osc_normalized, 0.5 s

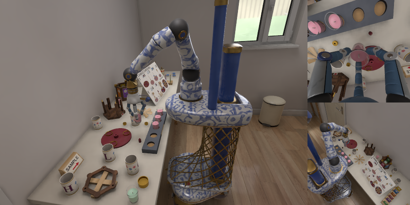R 378 231 974, -1 0 -100, 71 70 -1, 41, tips 0 -30 146, 26 15 146, -21 12 146. Base. Camera 81 1051 1491, 20 -87 -46, -98 -18 -8

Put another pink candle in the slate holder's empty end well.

[-0.506, 0.474, -0.033, -0.016, 0.009, -0.001, 0.64, 0.000, 0.000, 0.000, 0.000, 0.000, 0.000, 0.000, 0.000, 0.000, 0.000, 0.000, 0.000]
